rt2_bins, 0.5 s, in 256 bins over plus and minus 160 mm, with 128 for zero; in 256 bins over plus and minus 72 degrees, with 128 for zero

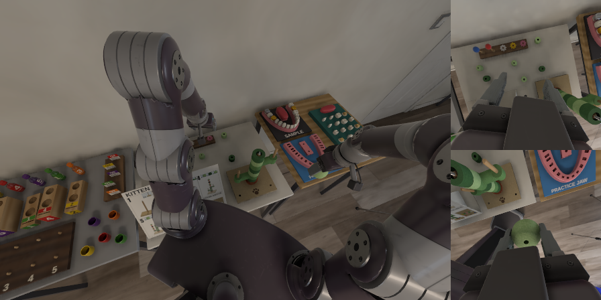R 398 -167 394, 11 11 -99, 61 -80 -2, 54. L 413 317 382, 40 15 -90, 35 -94 0, 78. Base. Head 25 57. Camera 6 30 946, 50 23 -84, 42 -91 0

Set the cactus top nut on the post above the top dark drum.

0 137 196 122 127 127 162 135 128 128 128 128 128 128 44 128 128 128 128 128
